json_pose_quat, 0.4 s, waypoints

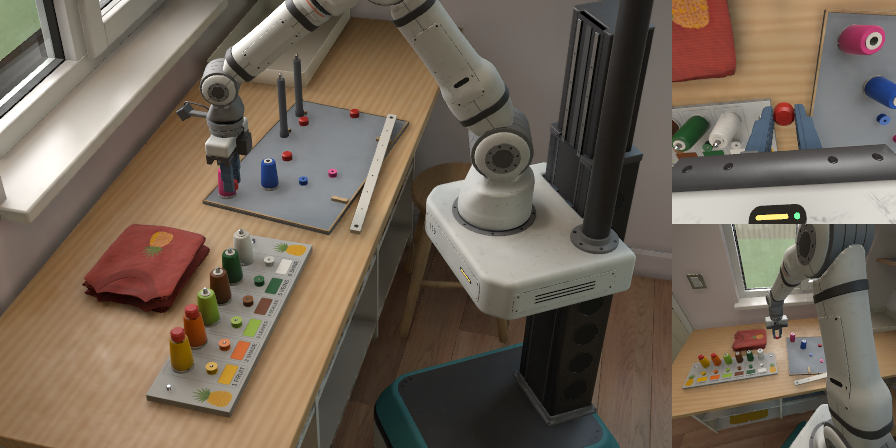R 540 -202 123, 0 -1 -100, -57 -82 1, 23. Base. Camera 820 1350 1176, -24 -76 -60, -95 32 -2
{"arm": {"position": [0.540, -0.202, 0.123], "rotation": [0.007, 0.954, -0.299, 0.000], "gripper": 0.023}, "base": [0.000, 0.000, 0.000]}

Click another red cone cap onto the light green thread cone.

{"arm": {"position": [0.602, -0.065, 0.134], "rotation": [0.004, 0.954, -0.299, 0.000], "gripper": 0.018}}
